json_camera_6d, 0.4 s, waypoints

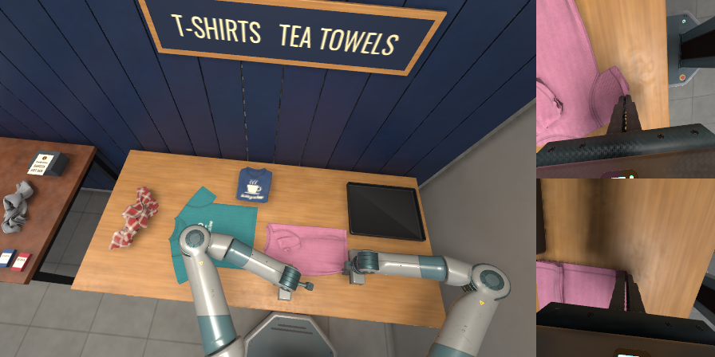R 345 417 1102, -4 47 88, -10 88 -47, 5. L 60 462 1067, -4 47 88, -10 88 -47, 3. Base. Camera 1970, 4 -47 -88
{"right": {"position": [0.345, 0.417, 1.102], "rotation": [0.994, 0.106, -0.016, -0.101, 0.877, -0.471], "gripper": 0.005}, "left": {"position": [0.060, 0.462, 1.067], "rotation": [0.995, 0.102, -0.011, -0.095, 0.877, -0.472], "gripper": 0.003}, "base": [0.000, 0.000, 0.000]}

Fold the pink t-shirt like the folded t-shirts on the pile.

{"right": {"position": [0.345, 0.416, 1.105], "rotation": [0.994, 0.105, -0.017, -0.101, 0.879, -0.467], "gripper": 0.000}, "left": {"position": [0.060, 0.461, 1.069], "rotation": [0.995, 0.097, -0.013, -0.092, 0.878, -0.470], "gripper": 0.000}, "base": [0.000, 0.000, 0.000]}
